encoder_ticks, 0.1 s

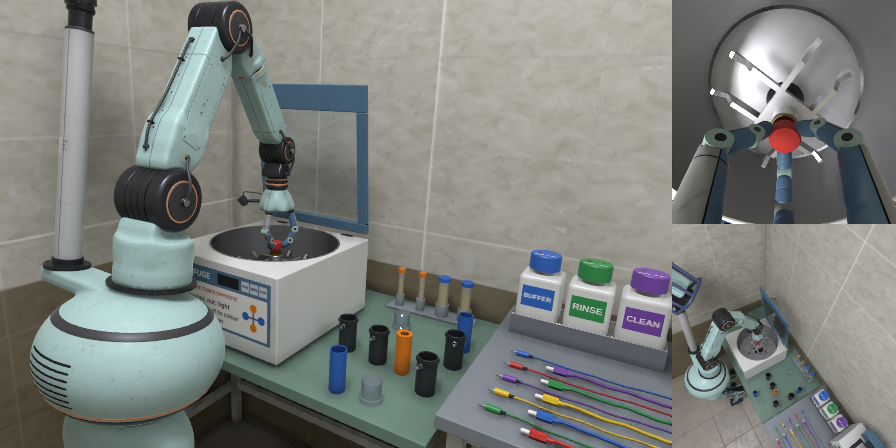R joints -7 15 122 -2 35 0, 375 47 925, -1 0 -100, 99 15 -1, 30, tips 0 -22 146, 21 12 146, -19 11 146. Torso joints 267. Base. Camera -602 -763 1296, 82 52 -24, 54 -84 4
1969,2220,3441,2026,2446,2047,30,0,-22,146,21,12,146,-19,11,146,267,0,0,2048

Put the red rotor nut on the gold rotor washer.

1974,2217,3449,2041,2433,2359,15,0,-4,137,0,1,135,2,-3,134,267,0,0,2048
